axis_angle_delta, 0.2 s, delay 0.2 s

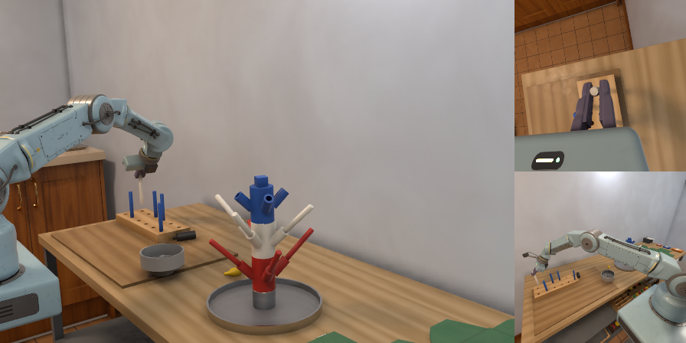R 652 516 167, 0 70 -72, 100 -1 -1, 10. Base. Camera -105 -1153 521, 58 79 -20, 80 -60 -3

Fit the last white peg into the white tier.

position: -2.4 -9.4 4.9; rotation: -0.54 0.58 -0.61 8.0; gripper: 0.0
base: 0.0 0.0 0.0
